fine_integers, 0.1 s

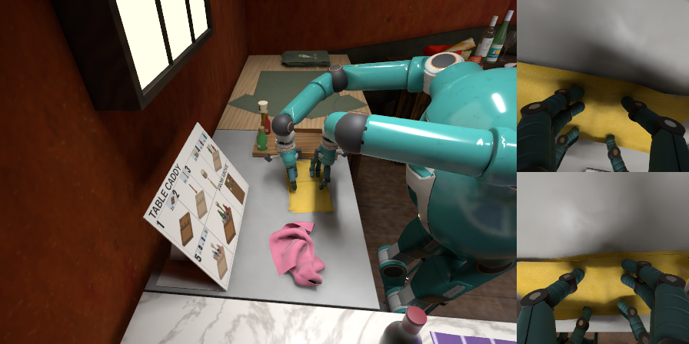R 481 -133 18, -18 -3 -98, 12 -99 1, 50, tips 0 -34 145, 12 33 146, -12 33 146. L 391 -143 18, 16 3 -99, -28 96 -2, 50, tips 0 35 146, 12 -33 146, -12 -33 147. Base. Camera 484 719 711, 11 -78 -61, -99 -11 -4
48137,-13338,1808,31000,1770,-2782,5040,0,-3442,14544,1151,3330,14580,-1152,3287,14631,39118,-14312,1776,-4167,29489,49,5047,0,3452,14567,1151,-3289,14581,-1152,-3321,14663,0,0,0

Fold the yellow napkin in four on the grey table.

48071,-13546,1408,31058,1791,-2861,4147,0,-3010,14541,1152,2953,14605,-1151,2787,14631,39264,-14438,1376,-4160,29489,167,4132,0,2982,14570,1151,-2909,14679,-1152,-2881,14661,0,0,1
